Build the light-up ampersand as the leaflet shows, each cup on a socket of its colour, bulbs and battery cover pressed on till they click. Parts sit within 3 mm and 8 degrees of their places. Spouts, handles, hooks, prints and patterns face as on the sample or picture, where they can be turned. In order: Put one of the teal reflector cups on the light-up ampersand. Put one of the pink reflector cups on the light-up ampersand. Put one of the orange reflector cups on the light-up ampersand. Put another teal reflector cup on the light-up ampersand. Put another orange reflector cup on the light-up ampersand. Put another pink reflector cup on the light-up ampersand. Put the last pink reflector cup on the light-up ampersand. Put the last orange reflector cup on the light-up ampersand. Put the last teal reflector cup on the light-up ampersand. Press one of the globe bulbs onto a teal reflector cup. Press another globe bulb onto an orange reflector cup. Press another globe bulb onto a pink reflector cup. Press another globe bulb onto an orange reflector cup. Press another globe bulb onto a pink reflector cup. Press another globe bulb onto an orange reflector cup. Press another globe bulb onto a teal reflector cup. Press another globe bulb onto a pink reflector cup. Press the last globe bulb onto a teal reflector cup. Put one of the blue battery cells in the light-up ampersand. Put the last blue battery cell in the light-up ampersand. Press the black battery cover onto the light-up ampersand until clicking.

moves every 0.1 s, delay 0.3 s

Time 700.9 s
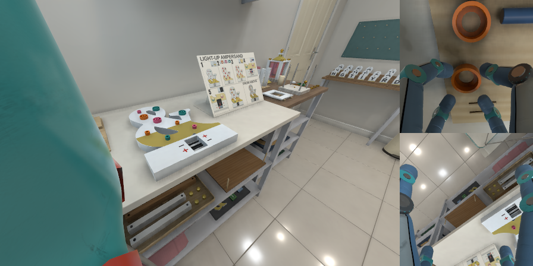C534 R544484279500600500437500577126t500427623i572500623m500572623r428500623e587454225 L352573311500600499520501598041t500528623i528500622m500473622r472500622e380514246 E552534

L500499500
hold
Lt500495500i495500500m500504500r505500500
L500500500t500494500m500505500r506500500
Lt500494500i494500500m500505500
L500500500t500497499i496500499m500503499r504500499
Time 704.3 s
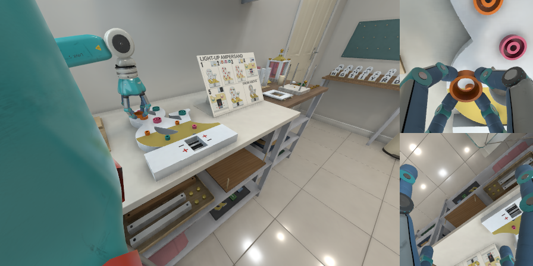C534 R544484279500600500437500577126t500427623i572500623m500572623r428500623e587454225 L443556361499600499520501598031t500522623i522500623m500477623r478500622e386508313 E552534

L544501510e538511521
L534503507
L523505504
L511503501
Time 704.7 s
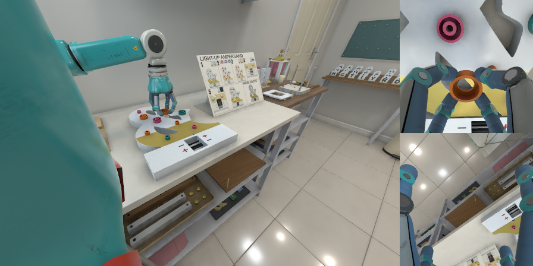C534 R544484279500600500437500577126t500427623i572500623m500572623r428500623e587454225 L465556367499600500519501598031t500522623i522500623m500477623r478500622e402509329 E552534

L503500500
hold
hold
hold
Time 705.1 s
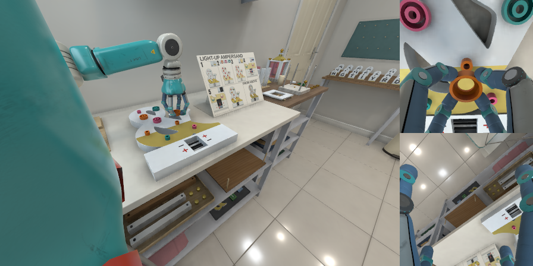C534 R544484279500600500437500577126t500427623i572500623m500572623r428500623e587454225 L474558368499600500520501598031t500522623i522500623m500477623r478500622e412512333 E552534

hold
L499499499
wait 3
L499508501
L498518502
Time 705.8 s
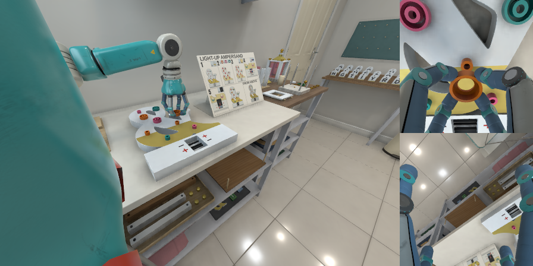C534 R544484279499600500437500577126t500427623i572500623m500572623r428500623e587454225 L473558368499600500520500598031t500522623i522500623m500477623r478500622e411512333 E552534

L498522502
L499520501
L500516500
L500511500
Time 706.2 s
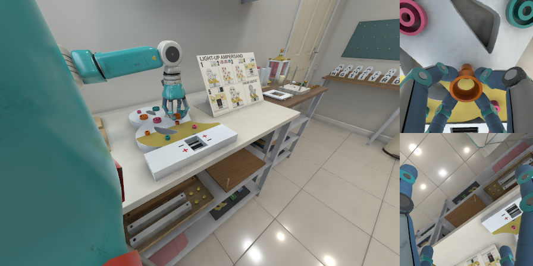C534 R544484279499600500437500577126t500427623i572500623m500572623r428500623e587454225 L473564369499600500520501598031t500522623i522500623m500477623r478500622e412513332 E552534

L500505500
hold
hold
Lt500495498i493500498m500507498r506500498
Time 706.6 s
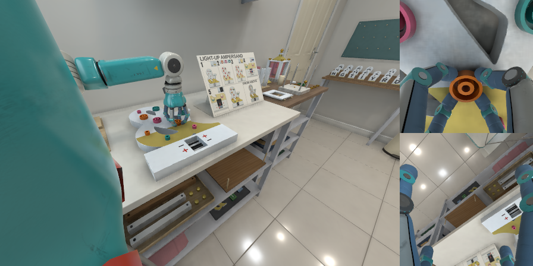C534 R544484279499600500437500577126t500427623i572500623m500572623r428500623e587454225 L473570369499600500520500598031t500522623i522500623m500477622r478500622e412515331 E552534

L499498499t500499500i499500500m500501500r501500500
Lt500502500i501500500m500498500r498500500
L499497500t500503500i503500500m500497500r497500500
L499491500t500504500i504500500m500496500r496500500
L497483499t500507500i507500500m500493500r493500500
L484482496t500507500
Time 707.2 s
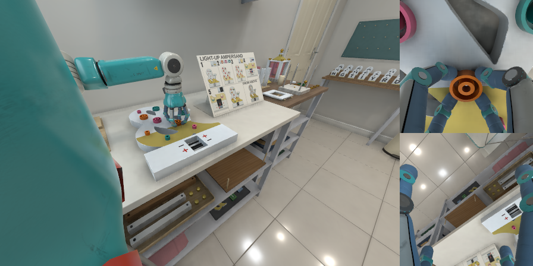C534 R544484279499600500437500577126t500427623i572500623m500572623r428500623e587454225 L473570369499600500520500598033t500523623i523500623m500476623r477500623e412516331 E552534

L468485493m500496500e471490489
L454490490e462488481
L447494489e457486475
L446497489i501500500r499500500
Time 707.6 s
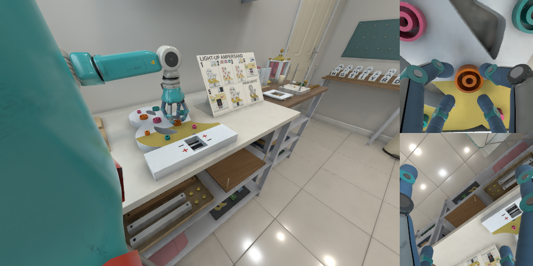C534 R544484279499600500437500577126t500427623i572500623m500572623r428500623e586454225 L470565369499600500520500598045t500529623i529500623m500470623r471500623e409513331 E552534

L445499489
L445499489499501500500
L445499489
L445500489
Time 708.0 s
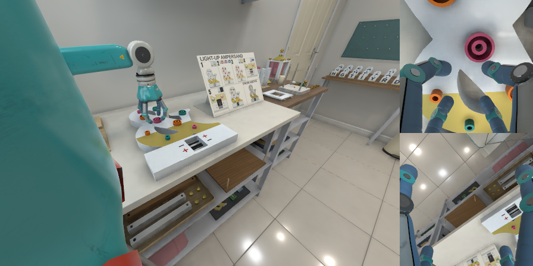C534 R544484279499600500437500577126t500427623i572500623m500572623r428500623e587454225 L449562364500600500519500598049t500532623i531500623m500469623r469500623e392507321 E552534

L445500489
L445500489
L445499490
L445499490
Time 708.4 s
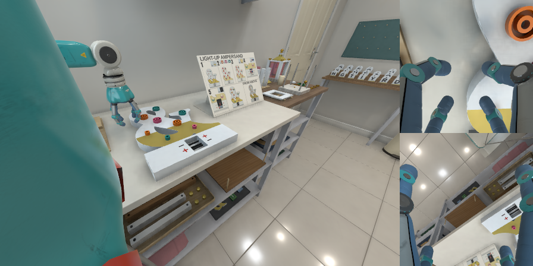C534 R544484279499600500437500577126t500427623i572500623m500572623r428500623e587454225 L425562360500600499520500598049t500532623i532500623m500469623r468500623e378500306 E552534

L446500490e489496469
L449501491e495507471
L454502492e498509476
L465504493e500509483
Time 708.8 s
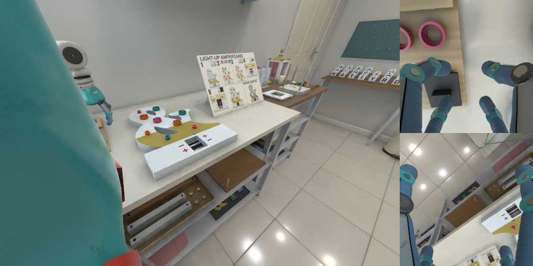C534 R544484279499600500437500577126t500427623i572500623m500572623r428500623e587454225 L401562355500600500519500598049t500532623i532500623m500469623r468500623e370495292 E552534

L476505495e503513489
L488503498e503511494
hold
hold
